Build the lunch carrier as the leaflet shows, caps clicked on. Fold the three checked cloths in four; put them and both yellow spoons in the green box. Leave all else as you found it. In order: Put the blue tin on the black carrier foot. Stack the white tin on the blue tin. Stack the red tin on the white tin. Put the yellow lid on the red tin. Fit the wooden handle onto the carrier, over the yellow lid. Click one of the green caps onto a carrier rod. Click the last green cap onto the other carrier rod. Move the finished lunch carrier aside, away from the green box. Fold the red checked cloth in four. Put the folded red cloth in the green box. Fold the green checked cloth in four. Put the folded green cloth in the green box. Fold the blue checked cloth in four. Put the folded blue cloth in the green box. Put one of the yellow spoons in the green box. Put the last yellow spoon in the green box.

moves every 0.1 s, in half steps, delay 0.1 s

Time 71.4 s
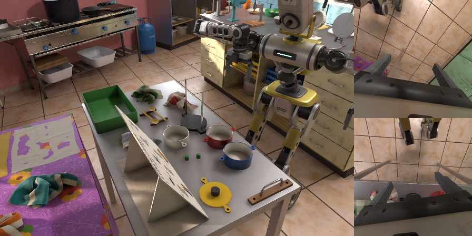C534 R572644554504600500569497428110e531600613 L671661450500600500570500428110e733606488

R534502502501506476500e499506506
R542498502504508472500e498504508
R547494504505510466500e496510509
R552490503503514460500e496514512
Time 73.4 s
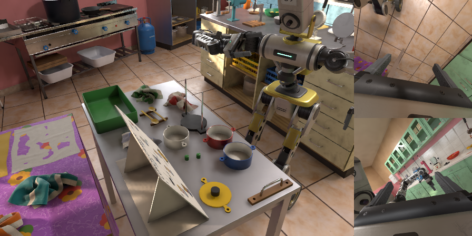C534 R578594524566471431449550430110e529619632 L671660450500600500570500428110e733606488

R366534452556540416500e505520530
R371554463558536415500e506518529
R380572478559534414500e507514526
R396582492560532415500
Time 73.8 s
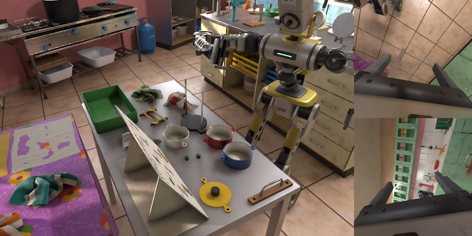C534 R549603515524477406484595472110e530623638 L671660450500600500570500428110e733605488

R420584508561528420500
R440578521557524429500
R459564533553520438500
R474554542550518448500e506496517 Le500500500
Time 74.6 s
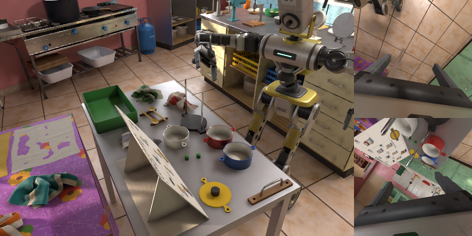C534 R530629529499546411568565533110e534624647 L671660450500600500570500428110e733606488

R507518568538508474500e507494515
R510514569537508477500e506494513
R512508573535506481500e504498514
R516506570532504483500e506498513
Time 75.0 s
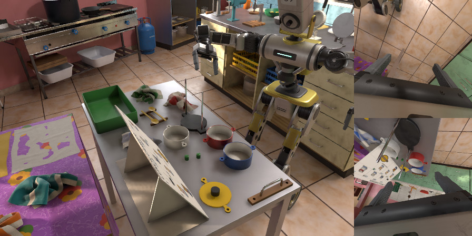C534 R532633545505568427581539543110e536622651 L671661450500600500570500428110e733606488

R516504568530504484500e506496510
R517502565529502486500e505496508
R516498563526502489500e504498510
R515496559524500490500
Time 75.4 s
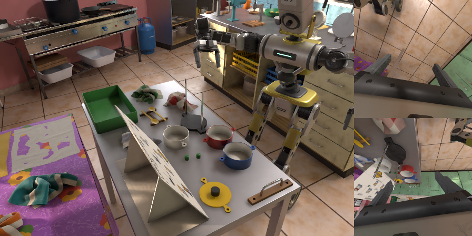C534 R537633560513581443586519547110e537622654 L671661450500600500570500428110e733606488

R514498553522500491500
R512496546519500493500
R511496540516500495500
R510496534513500494500
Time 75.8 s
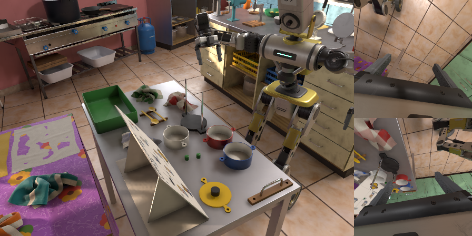C534 R540632571518588456587506548110e539621656 L671661450500600500570500428110e733606488

R508496528511500495500
R504498521508500497500
R503498512504498500500
hold
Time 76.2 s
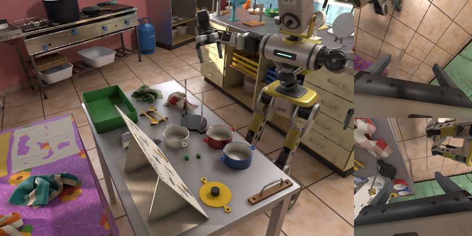C534 R541632577520590462587500549110e539621657 L671661450500600500570500428110e733606488

R500500500
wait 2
R500496500 L500496500
R500484500e499486498 L500482500e500486500
R500466500e498472497 L500466500e500470500
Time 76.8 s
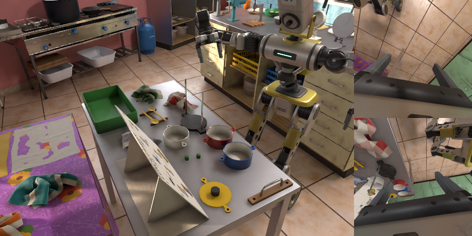C534 R541631577521591463587500549110e539621657 L671660450500600500570500428110e733605488

R500454500e496464493 L500454500e500464500
R500456500e497464495 L500456500e500466500
R500464500e499466498 L500464500e500468500
R500470500e500468500 L500470500e500468500
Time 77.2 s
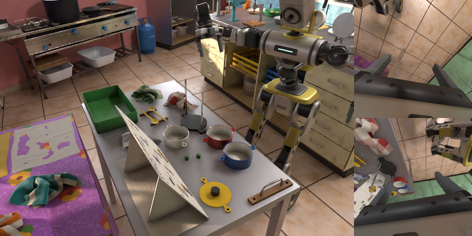C534 R541622577520591463587500549110e539614656 L671651450500600500570500428110e733599488

R500472500e501468502 L500472500e499468498
R500480500e504468507 L500482500e500466500
hold
L500500500
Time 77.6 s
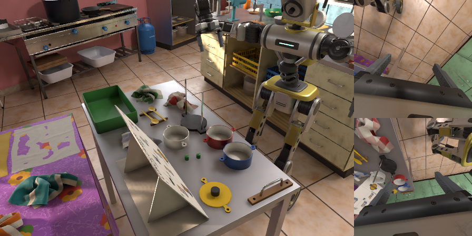C534 R541616577521591463587500549110e539607656 L671646450500600500570500428110e733591488

hold
hold
hold
B504500497
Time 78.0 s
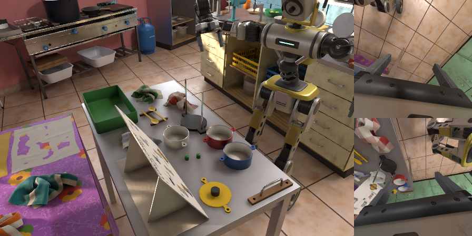C534 R541617577521591463587500549110e539606657 L671646450500600500570500428110e733591488

B513500491
B526500482
B539499473
L496502498 B550498466
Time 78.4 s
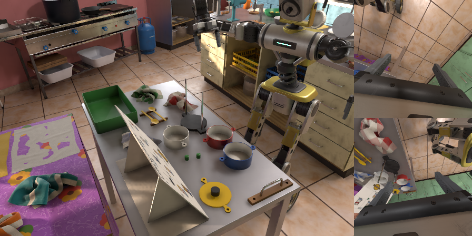C534 R536616576519591462589501546110e537606656 L661645444500600500567500426110e726591482

R497502499 L494500499 B557498461
B561498458
B562498458
B560498459
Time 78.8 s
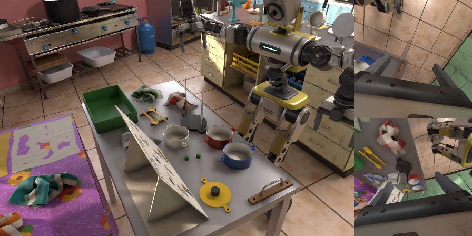C534 R516617573514591460594501535110e528606653 L624646427500600500558500418110e695591457

B555498462
B547498467
B537499474
B525499482
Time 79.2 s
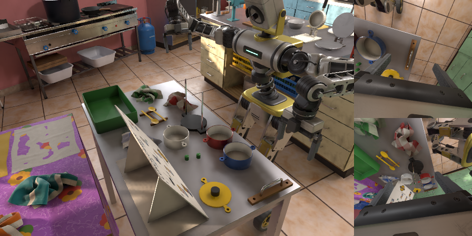C534 R498617572510591459597500524110e518606650 L589646416500600500548500412110e662591437

L506500501 B512500492
hold
hold
hold
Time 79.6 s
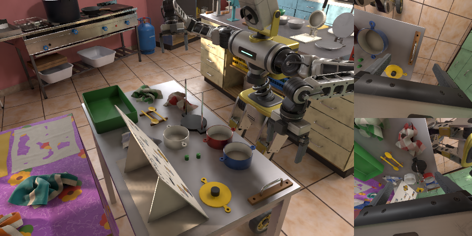C534 R495617573509591459598500522110e515606650 L583646414500600500546500411110e652591432

hold
hold
hold
L493504511500500500495
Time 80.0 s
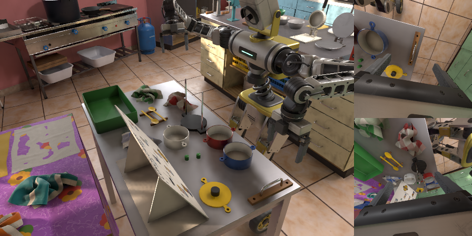C534 R495617573509591459598500522110e516606650 L583646414500600500546500411110e652591432

L484510524500500500482
L472516541
L461522558500502500485
L458526564
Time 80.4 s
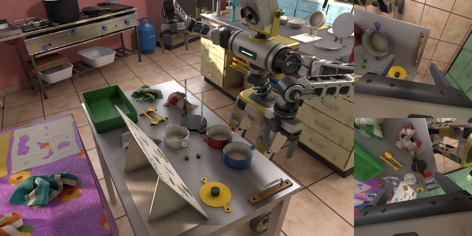C534 R495617573509591459598500522110e516606650 L578648421500600500546500411079e650594430

L459526563500502500484e444634471
L456526565e433614480
L450526571500502500485e425576486
L449528577e429550488
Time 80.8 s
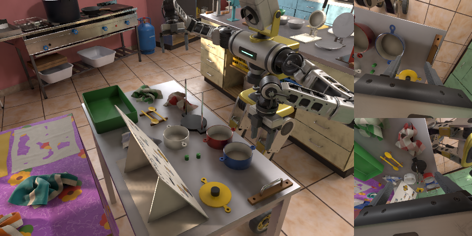C534 R495616573509591459597500522110e515606650 L569654435500600500545500411048e639619425

L449528577500502500486e425530490
L451528573e425518493
L453530572501502502491e431510496
L459534566e438506499
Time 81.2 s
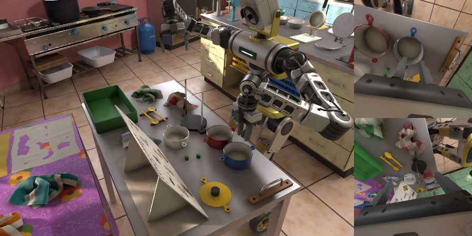C534 R495617573509591459598500522110e516606650 L558660452500600499544499410023e622627423

L466538554501502502495e447506502
L474540542e463514504
L483542529
L490536518
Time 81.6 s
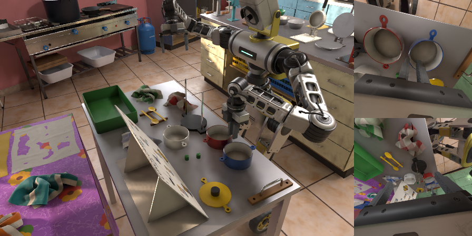C534 R495617573509591459598500522110e515606650 L551669463500600499543500410018e610629423

L495526510
L497514507
hold
L500500500
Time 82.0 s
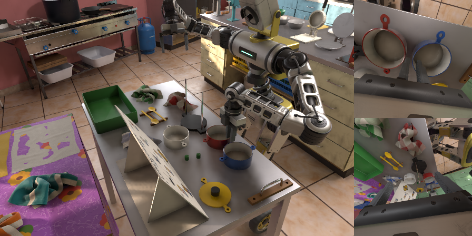C534 R495617573509591459598500522110e515606650 L550673465500600500543500410018e608632424

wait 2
L500504500
L500510500
L500518500
L501526502502500499500
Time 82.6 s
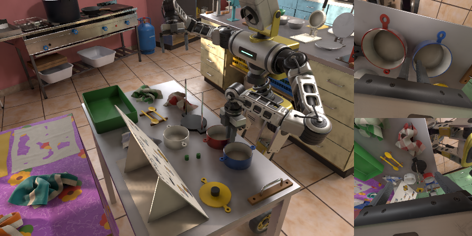C534 R495617573509591459598500522110e515606650 L550675465499600500543500410018e608633424

L501534502
L503534501500500500497
L503528501500500500497
L500520500
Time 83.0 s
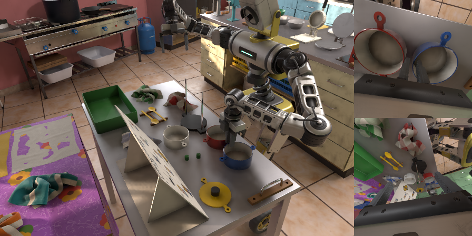C534 R495617573509591459598500522110e515606650 L550681466500600501543500410015e610635425

L500512500
hold
L500500500
hold
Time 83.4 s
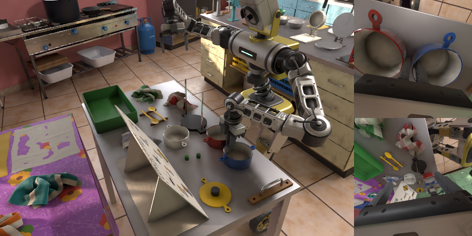C534 R495617573509591459598500522110e515606650 L551684465500600500543500410015e610636425

L500500500500500500485
hold
hold
hold
hold
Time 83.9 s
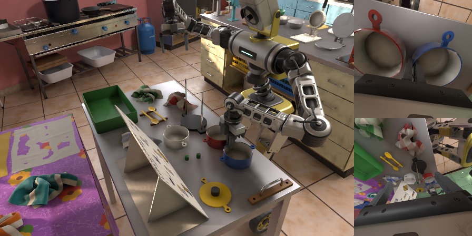C534 R495617573509591459598500522110e515606650 L551684465500600500543500410005e610636425

hold
L500490500
L500478500
L500462500
L500448500499500498500
L500438500499504498500
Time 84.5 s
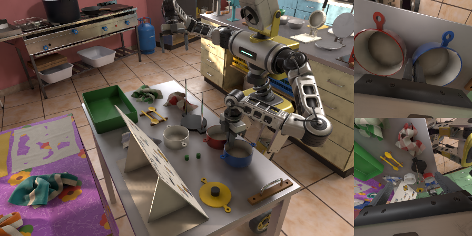C534 R495617573509591459598500522110e515606650 L551680466500600501543501410005e610635425

L500436504497508499500e482468490
L499440510498516501500e479454489
L498442515500524500500e476446489
L498444520500530500500e474448493
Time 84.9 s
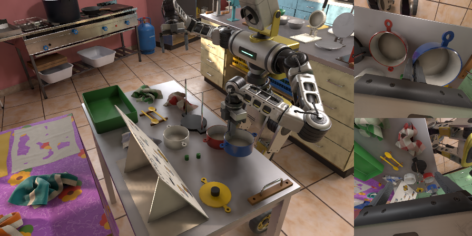C534 R495616573509591459598500522110e516606650 L551666467500600500537500407005e606628423

L498446523499534498500e472456494
L498446523499536498500e470454497
L498446523500536500500e474448500
L499444524500534500500e473448503
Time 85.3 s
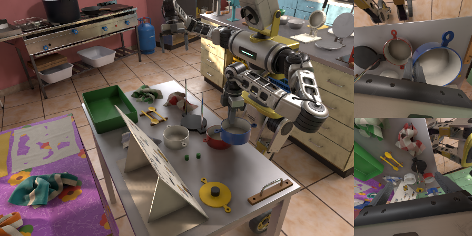C534 R495617573509591459598500522110e516606650 L550654471500600500513500401005e600617422

Re500502500 L499446524500534500500e476450503
L498446523500536500500e478446507
L498446523500536500500e483444506
L498446523499534498500e478452509
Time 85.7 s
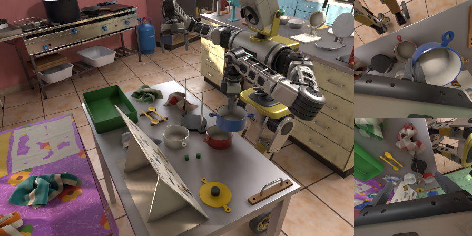C534 R495617573509591459598500522110e515606650 L550643476500600500486500401005e595605423

L496450524500534500500e478454514
L492458529500534500500e475458516
L488464533500534500500e468464517
L484472536500534500500e465470519
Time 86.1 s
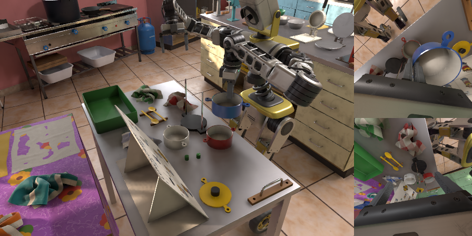C534 R495617573509591459598500522110e515607650 L549632482501600500461501408005e590595426

L481480538498534501500e468466520
L479484539498536501500e463474523
L478482540500534500500e459482525
L479482542500532500500
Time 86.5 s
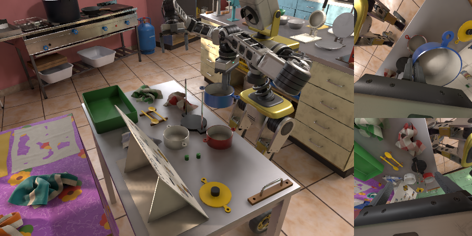C534 R495617573509591459598500522110e515606650 L545627490501600500438500422005e582589431

L476484545501530502500
L472490553501524502500
L468496558500518500500
L466498563498516501500
